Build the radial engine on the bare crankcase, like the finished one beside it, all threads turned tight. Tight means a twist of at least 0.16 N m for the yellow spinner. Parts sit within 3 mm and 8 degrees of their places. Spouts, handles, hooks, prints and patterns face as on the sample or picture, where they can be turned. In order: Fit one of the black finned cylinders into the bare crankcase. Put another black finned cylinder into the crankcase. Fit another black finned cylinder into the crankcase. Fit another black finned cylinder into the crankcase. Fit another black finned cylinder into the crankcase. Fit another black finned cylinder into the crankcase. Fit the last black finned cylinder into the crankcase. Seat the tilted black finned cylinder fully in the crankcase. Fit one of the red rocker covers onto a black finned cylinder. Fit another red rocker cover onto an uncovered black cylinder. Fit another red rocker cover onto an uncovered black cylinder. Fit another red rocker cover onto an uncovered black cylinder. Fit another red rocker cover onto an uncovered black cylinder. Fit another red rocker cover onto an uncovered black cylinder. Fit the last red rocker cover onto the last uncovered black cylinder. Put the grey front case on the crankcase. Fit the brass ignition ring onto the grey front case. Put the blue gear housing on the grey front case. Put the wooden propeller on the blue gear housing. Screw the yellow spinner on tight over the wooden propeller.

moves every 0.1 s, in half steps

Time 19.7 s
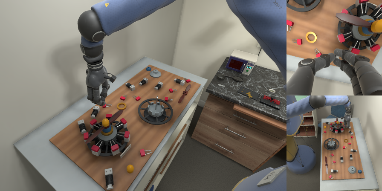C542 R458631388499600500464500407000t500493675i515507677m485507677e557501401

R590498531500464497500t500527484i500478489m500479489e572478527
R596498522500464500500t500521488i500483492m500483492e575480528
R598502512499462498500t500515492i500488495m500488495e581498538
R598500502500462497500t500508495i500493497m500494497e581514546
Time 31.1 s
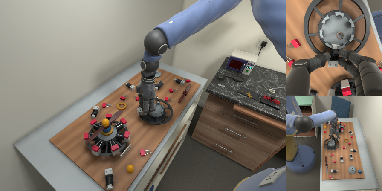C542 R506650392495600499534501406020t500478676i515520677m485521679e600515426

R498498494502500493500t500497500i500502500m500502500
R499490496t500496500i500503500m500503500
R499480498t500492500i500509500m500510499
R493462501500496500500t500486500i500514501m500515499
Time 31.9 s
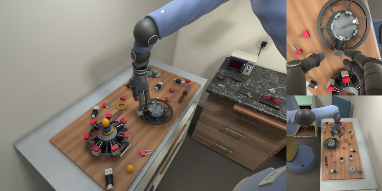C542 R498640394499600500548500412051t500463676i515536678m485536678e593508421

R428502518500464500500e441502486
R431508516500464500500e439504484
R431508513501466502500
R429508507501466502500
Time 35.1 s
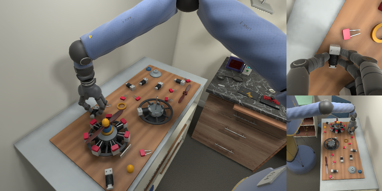C542 R441659396500600501599500488024t500475676i515524678m485521678e540522402

R500496497t500504498i500497499m500496498
R500490497t500516494i500489496m500488495
R502482499t500527489i500482493m500480492
R516470505500498500500t500528488i500480492m500479492
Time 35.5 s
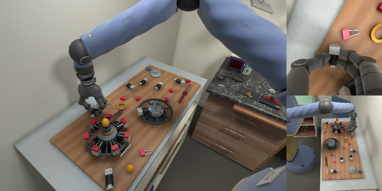C542 R441657396500600501599500488020t500478675i515522677m485518677e541521402

R534462511500492500500i500479492m500479492
R552466518500480500500t500526488i500478492
R563474522500470500500e556480530
R568482526500466500500m500479491e562496540
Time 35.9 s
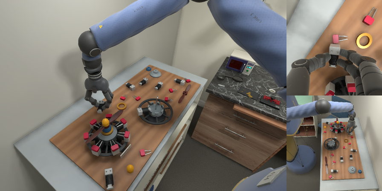C542 R451651400499600501600501502019t500479675i515522677m485518677e551515406

R568484526499464498500e561494536
R567484521499464498500e559492530
R569484517499464498500e565502535
R572484515500464500500e567502534
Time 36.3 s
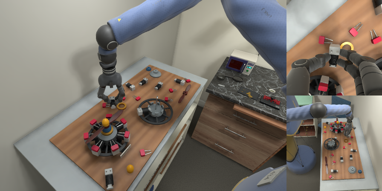C542 R466648405499600500596501529019t500479675i515522677m485518677e566513414

R574484513502466499500
R572484507500466497500e562490520
R571484503499464498500e567510531
R572484502499464498500e571508529
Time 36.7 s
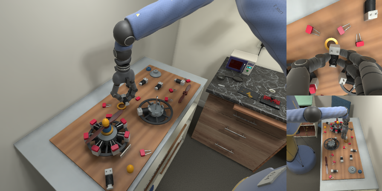C542 R482645408499600500585501553019t500479675i515522677m485518677e582511420

R576484499499464498500e566492517
R573484493499464498500
R571486493502466499500e566502517
R569490494502470499500e568522526
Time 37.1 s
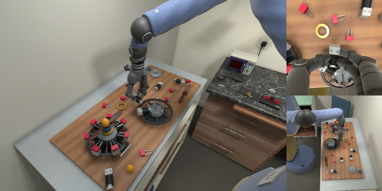C542 R499642407498600500567501574018t500479675i515522677m485518677e597510423

R565494495499474498500e562520520
R540502496499484498500
R516508495
R502506496
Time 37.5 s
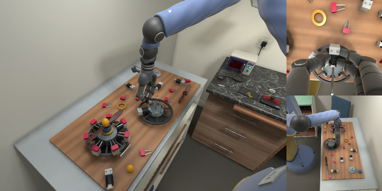C542 R508643407499600500557501582018t500479675i515522677m485518677e606512426

hold
R500498497
hold
R500498497499498498500
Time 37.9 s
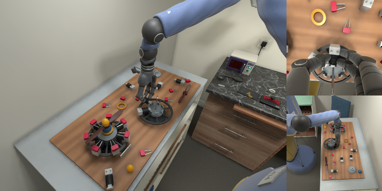C542 R508643407499600500558501582018t500479675i515522677m485518677e606512426

R502498499494496495500
R500500500488494491500
R500500500489496493500
R500502497
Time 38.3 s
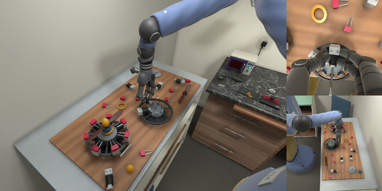C542 R508644407504600493555503584018t500479675i515522677m485518677e604513426

R502504496
R502506496501500502500
R500508497502500503500
R502514496504500505500
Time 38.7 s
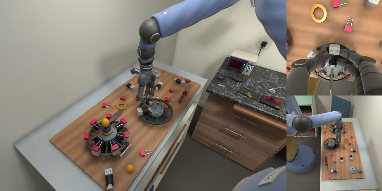C542 R509645407503600494555504584018t500479675i515522678m485518677e604514426

R502520496506500508500
R502526496506500508500
R504530495505500506500
R504534495504500505500
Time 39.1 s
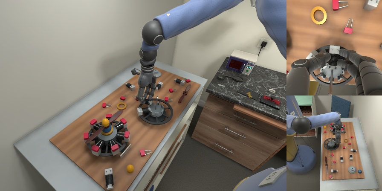C542 R508647407499600497554503584019t500479675i515522678m485518675e606515427

R505534494
R507534492
R507536492
R507538492
